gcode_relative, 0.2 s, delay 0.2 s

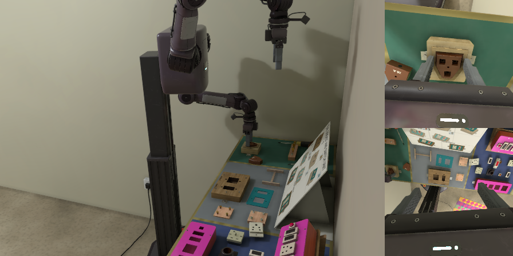R 425 -274 602, 0 0 -100, 0 -100 0, 110. L 330 225 55, 0 0 -100, 22 98 0, 56. Base. Camera 327 -1517 870, -16 91 -38, 99 15 -6

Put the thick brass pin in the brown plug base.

T1 G91 G1 X0.0 Y-0.7 Z-0.2
T2 G91 G1 X30.0 Y-2.5 Z13.1 A0.0 B0.0 C13.1 S23.5
